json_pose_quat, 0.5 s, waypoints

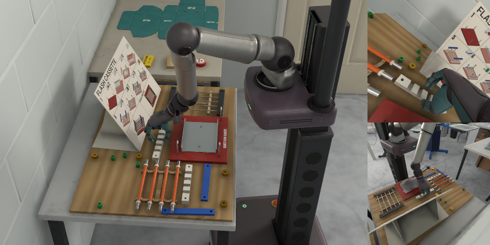R 467 -76 51, 0 0 -100, 98 -22 0, 33, tips 15 23 124, 24 71 126, 6 71 125, -10 40 66, -21 39 60. Base. Camera 482 1424 1345, -6 -77 -63, -100 9 -1
{"arm": {"position": [0.467, -0.076, 0.051], "rotation": [0.002, 0.780, 0.625, 0.001], "gripper": 0.033, "thumb": [0.015, 0.023, 0.124], "index": [0.024, 0.071, 0.126], "middle": [0.006, 0.071, 0.125], "ring": [-0.010, 0.040, 0.066], "little": [-0.021, 0.039, 0.060]}, "base": [0.000, 0.000, 0.000]}

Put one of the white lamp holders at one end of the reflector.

{"arm": {"position": [0.467, -0.076, 0.027], "ring": [-0.010, 0.041, 0.066]}}
